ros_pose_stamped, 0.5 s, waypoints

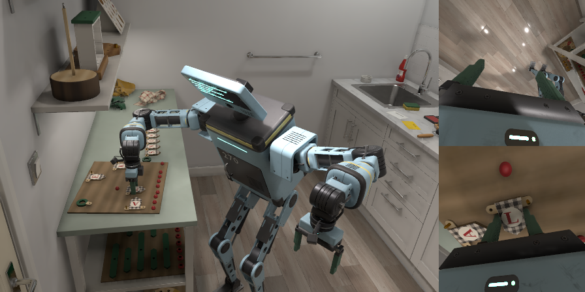R 470 -304 21, 0 -1 -100, -68 -74 1, 47. L 428 579 214, 0 0 -100, 0 -100 0, 110. Base. Camera 1192 918 977, -64 -61 -47, -71 71 4
right_pose: {position: {x: 0.4700, y: -0.3040, z: 0.0214}, orientation: {x: 0.932, y: -0.363, z: 0.000, w: 0.004}}
right_gripper: {position: 0.0468}
left_pose: {position: {x: 0.4281, y: 0.5788, z: 0.2139}, orientation: {x: -1.000, y: -0.001, z: 0.000, w: 0.000}}
left_gripper: {position: 0.1100}
base: {forward: 0.0000, left: 0.0000, turn_left: 0.000}

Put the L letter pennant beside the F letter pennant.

right_pose: {position: {x: 0.4592, y: -0.3162, z: 0.0543}, orientation: {x: 0.932, y: -0.362, z: 0.000, w: 0.003}}
right_gripper: {position: 0.0369}
left_pose: {position: {x: 0.4280, y: 0.5787, z: 0.2141}, orientation: {x: -1.000, y: -0.001, z: 0.000, w: 0.000}}
